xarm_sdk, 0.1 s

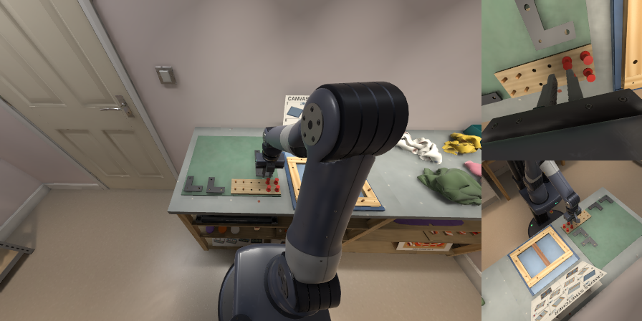R 445 48 93, 1 0 -100, 1 -100 0, 19. Base. Camera 19 155 682, 65 1 -76, 2 -100 0
arm.set_servo_cartesian([444.7, 47.6, 92.8, 179.8, -0.3, 0.4])
arm.set_gripper_position(144)
base.move(0.0, 0.0, 0.0)

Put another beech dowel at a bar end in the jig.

arm.set_servo_cartesian([426.1, 97.7, 89.4, 180.2, -0.2, 0.4])
base.move(0.1, 0.1, 0.0)
